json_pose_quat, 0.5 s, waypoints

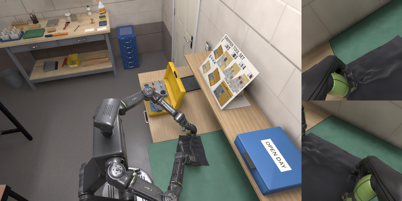R 548 -87 25, 2 22 -98, 99 -12 -1, 34, tips 15 13 125, 15 81 126, 6 43 74, -10 40 66, -21 39 59. L 602 99 37, -7 -22 -97, -99 13 4, 0, tips 16 -40 123, 16 -55 124, 7 -44 65, -10 -43 58, -21 -41 52. Base. Camera 207 -699 1397, 8 68 -73, 98 -18 -6
{"right": {"position": [0.548, -0.087, 0.025], "rotation": [0.078, -0.744, -0.659, -0.079], "gripper": 0.034, "thumb": [0.015, 0.013, 0.125], "index": [0.015, 0.081, 0.126], "middle": [0.006, 0.043, 0.074], "ring": [-0.010, 0.040, 0.066], "little": [-0.021, 0.039, 0.059]}, "left": {"position": [0.602, 0.099, 0.037], "rotation": [0.097, 0.658, -0.745, 0.059], "gripper": 0.000, "thumb": [0.016, -0.040, 0.123], "index": [0.016, -0.055, 0.124], "middle": [0.007, -0.044, 0.065], "ring": [-0.010, -0.043, 0.058], "little": [-0.021, -0.041, 0.052]}, "base": [0.000, 0.000, 0.000]}

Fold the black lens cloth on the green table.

{"right": {"position": [0.547, -0.086, 0.025], "gripper": 0.036, "thumb": [0.015, 0.011, 0.125], "index": [0.015, 0.082, 0.126], "middle": [0.006, 0.044, 0.074], "little": [-0.022, 0.039, 0.060]}, "left": {"position": [0.601, 0.099, 0.038], "thumb": [0.016, -0.042, 0.122], "index": [0.017, -0.052, 0.123], "middle": [0.006, -0.044, 0.065], "little": [-0.021, -0.042, 0.052]}}
